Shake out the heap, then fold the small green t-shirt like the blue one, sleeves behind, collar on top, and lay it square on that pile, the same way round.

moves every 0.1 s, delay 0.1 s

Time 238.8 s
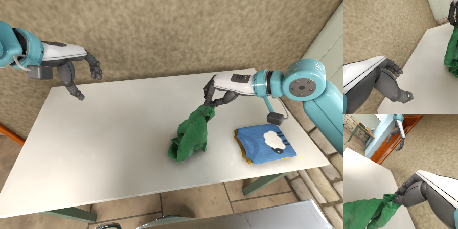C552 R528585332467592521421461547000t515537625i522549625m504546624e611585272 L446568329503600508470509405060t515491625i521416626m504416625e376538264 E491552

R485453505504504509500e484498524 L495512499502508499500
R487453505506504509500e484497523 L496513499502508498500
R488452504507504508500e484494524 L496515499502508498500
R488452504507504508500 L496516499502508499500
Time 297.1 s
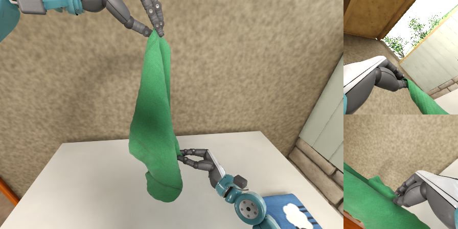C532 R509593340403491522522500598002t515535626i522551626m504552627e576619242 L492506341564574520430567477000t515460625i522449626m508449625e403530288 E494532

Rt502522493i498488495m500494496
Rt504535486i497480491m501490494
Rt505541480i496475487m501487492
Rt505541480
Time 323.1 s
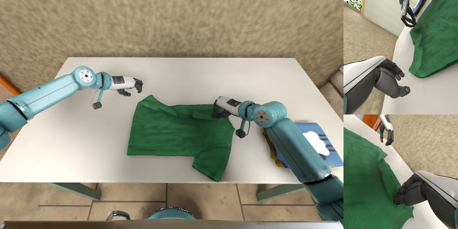C555 R547633345485597521445474580000t511539625i521546624m501550626e596601252 L458627372510592537409524467030t515476625i521430625m504430625e399571287 E500554

L502497502493482497500
L502498502492482497500
L502498502492482497500
L502498502492482497500
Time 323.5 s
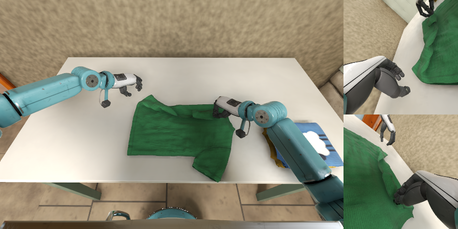C555 R547633345485597521445474580000t511539625i521546624m501550626e596601252 L459626372505596529422522442030t515476625i521430625m504430625e398565289 E500554

L502498502492481497500
L502499502492481497500
L503499503493482497500
L504499503493482498500
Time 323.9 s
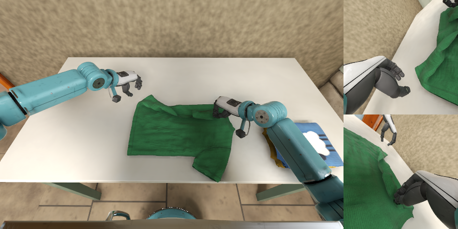C555 R547633345485597521445474580000t511539625i521546624m501550626e596601252 L459626373503598518442517420030t515476625i521430625m504430625e399566290 E500554

L503500502493484498500
L502500502495487498500
L501500501496490499500
L502499501497493499500e504497504
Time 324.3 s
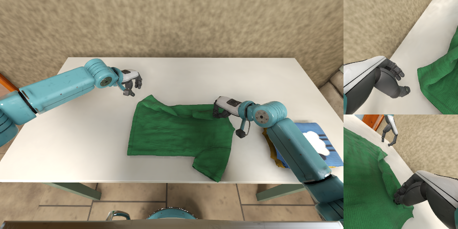C555 R547633345485597521445474580000t511539625i521546624m501550626e596601252 L461626374503599510461510408030t515476625i521430625m504430625e403568291 E500554

hold
hold
hold
L507501502499497500500
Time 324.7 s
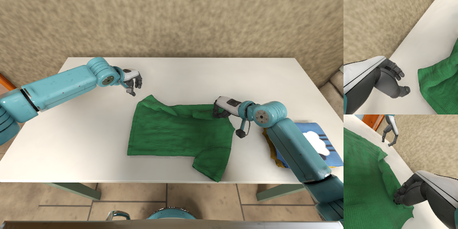C555 R547633345485597521445474580000t511539625i521546624m501550626e596601252 L461625374503600508465509407030t515476625i521430625m504430625e404567293 E500554

L515502505498494501500
L522503507497491501500
L525505508496488501500
L524509507496488501500
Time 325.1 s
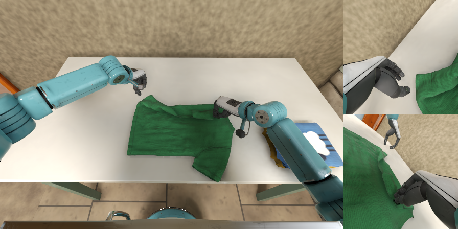C555 R547633345485597521445474580000t511539625i521546624m501550626e596601252 L468626376501600505475505403030t515476625i521430625m504430625e411568295 E500554

L521512506497490501500
L515514504498492501500
L510513502499495500500
L505508501
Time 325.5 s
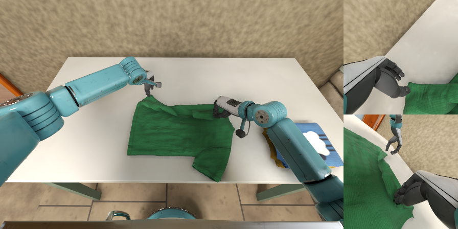C555 R547633345485597521445474580000t511539625i521546624m501550626e596601252 L476632378500600500489500401030t515476625i521430625m504430625e425570299 E500554

hold
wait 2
L500501500
L500503500
L500504500
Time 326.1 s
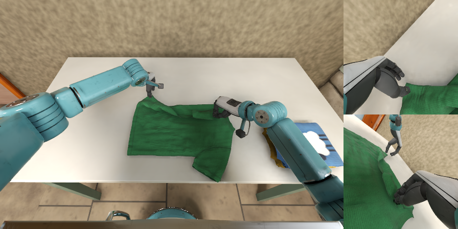C555 R547633345485597521445474580000t511539625i521546624m501550626e596601252 L477633378500600500490500401030t515476625i521430625m504430625e427571299 E500554

L500504500
L500503500
L500503500
L500503500
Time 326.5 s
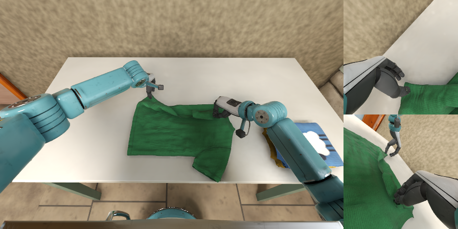C555 R547633345485597521445474580000t511539625i521546624m501550626e596601252 L477635378500600500490500401030t515476625i521430625m504430625e427572299 E500554

L500504500
L500504500
L500503500
L500503500
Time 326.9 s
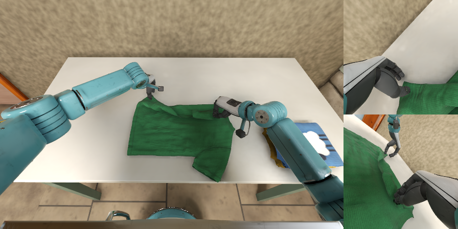C555 R547633345485597521445474580000t511539625i521546624m501550626e596601252 L477636378500600500490500401030t515476625i521430625m504430625e428572299 E500554

L500504500
L500504500
L500500500
hold
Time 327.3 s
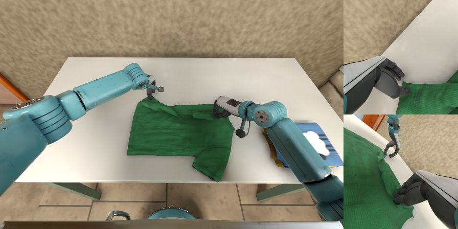C555 R547633346485597521445474580000t511539625i521546624m501550626e596601252 L477637378500600500490500401030t515476625i521430625m504430625e428573299 E500554

hold
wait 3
Lt500499500m500501500
Lt500495500i500504500m500505500
hold
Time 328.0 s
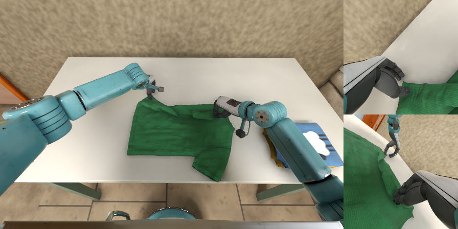C555 R547633345485597521445474580000t511539625i521546624m501550626e596601252 L477637378500600500490500401030t515475625i521430625m504431625e428573299 E500554

Lt500495500i500504500m500505500
Lt500495500i500504500m500505500
Lt500495500i500504500m500505500
Lt500495500i500504500m500505500
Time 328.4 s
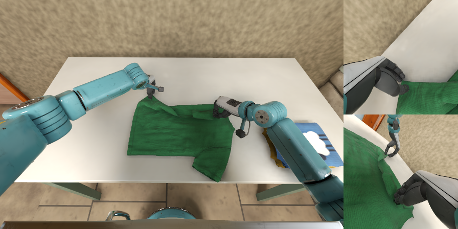C555 R547633345485597521445474580000t511539625i521546624m501550626e596601252 L477637378500600500490500401018t515470625i521436625m504437625e428573298 E500554

Lt500495500i500504500m500505500
L500501500t500495500i500504500m500505500
Lt500495500i500505500m500505500
L500502500t500494500i500505500m500505500
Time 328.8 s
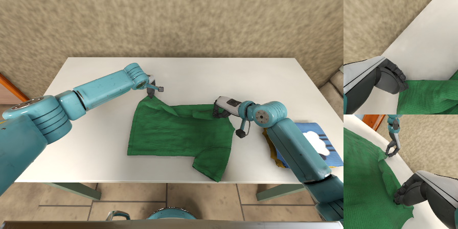C555 R547633345485597521445474580000t511539625i521546624m501550626e596601252 L477637378500600500490500401007t515464625i521440625m504443625e428573299 E500554

L500503500t500494500i500505500m500505500
Lt500494500i500505500m500505500
Lt500493499i500505500m500505500
Lt500498499i500506499m500506499
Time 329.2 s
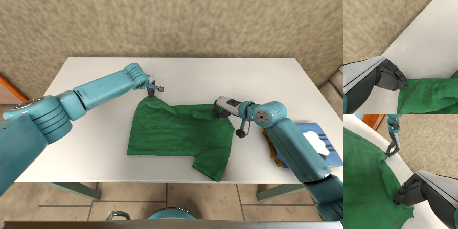C555 R547633346485597521445474580000t511539625i521546624m501550626e596601252 L477637378500600500490500401000t515461626i521445626m504448626e428573299 E500554

Li500507499
Lt501494498i500505499m500503498
Lt502480493i499511495m500506496
Lt504467486i498519491m501510494
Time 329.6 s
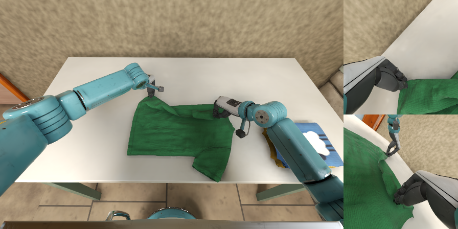C555 R547633346485597521445474580000t511539625i521546624m501550626e596601252 L477637378500600500490500401000t515462625i521448626m504450626e428573299 E500554

Lt505461480i498523487m501513492
hold
Lm500512493
Li498522488
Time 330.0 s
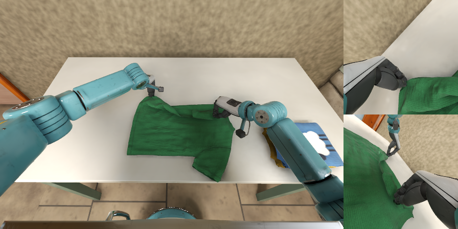C555 R547633346485597521445474580000t511539625i521546624m501550626e596601252 L477637378500600500490500401000t514457624i521449625m506451625e428573299 E500554

L500503499
hold
hold
L500503500t505467482
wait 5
L498499499
L495495498
L493489497
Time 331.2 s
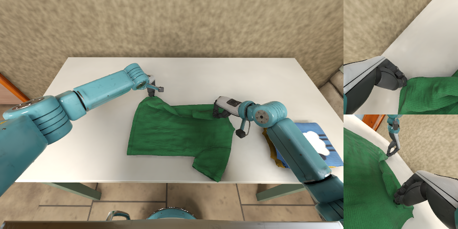C555 R547633345485597521445474580000t511539625i521546624m501550626e596601252 L476637378500600500490500401000t515456624i521448625m506452625e428573298 E500554

L490485495499500501500
L486486492499501501500
L481487488500503500500
L478490484500505500500
